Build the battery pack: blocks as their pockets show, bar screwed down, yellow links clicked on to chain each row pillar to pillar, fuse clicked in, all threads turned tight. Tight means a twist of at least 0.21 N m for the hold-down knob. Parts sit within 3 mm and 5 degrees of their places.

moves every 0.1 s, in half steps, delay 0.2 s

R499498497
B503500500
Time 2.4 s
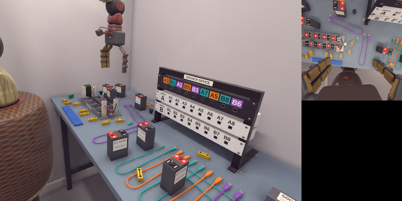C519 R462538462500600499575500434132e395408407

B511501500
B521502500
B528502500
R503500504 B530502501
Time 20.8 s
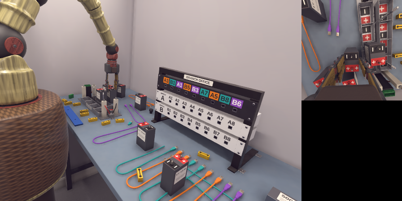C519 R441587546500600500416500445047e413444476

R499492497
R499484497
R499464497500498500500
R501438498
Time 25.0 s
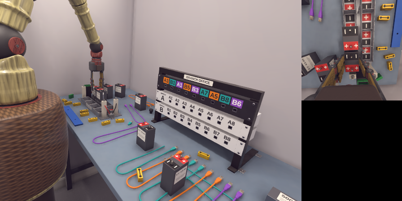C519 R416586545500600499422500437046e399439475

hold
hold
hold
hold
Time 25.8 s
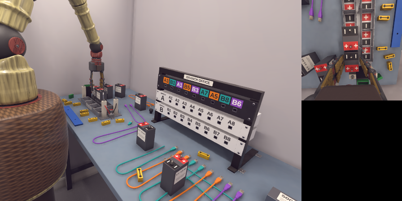C519 R416586545500600499422500437056e399439475

R510430515502496501500
R524428539500490500500
R541440566500486500500
R552462584500484500500
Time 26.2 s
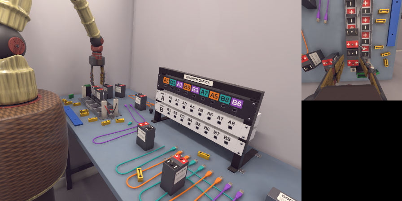C519 R417575547500600500423500436058e399435471

R550488583500484500500
R543512567501486498500
R527524542503490499500
R512526516503494499500
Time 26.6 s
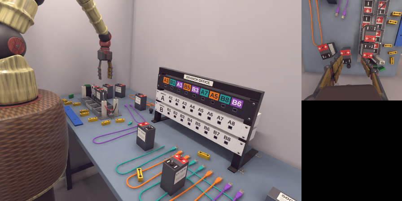C519 R427569564500600499431499428065e403440478

R503516499
R500506496
hold
hold
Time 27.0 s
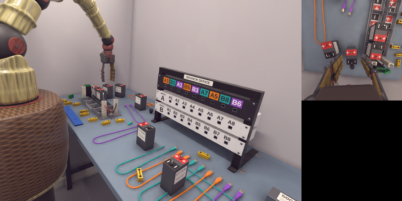C519 R429574568500600500433500425065e405446483

R499506497
R499514497
R499530497
R501540498
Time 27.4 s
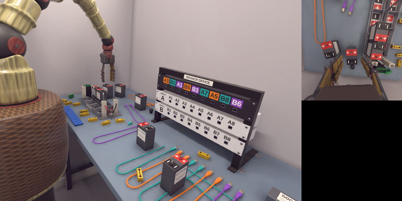C519 R429575568500600500433500425065e405447483

R501542498
R501534498
R500524496
R500514496
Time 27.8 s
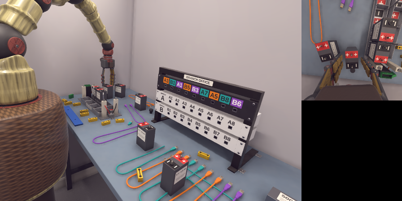C519 R430584568500600500433500425065e406451486

R500504496
hold
hold
R499498497500500500469
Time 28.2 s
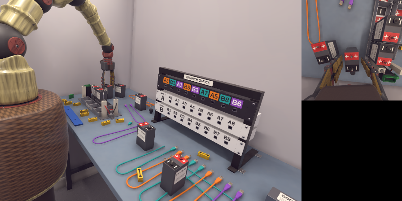C519 R430587568500600500433500425065e406453487

hold
hold
hold
hold
hold
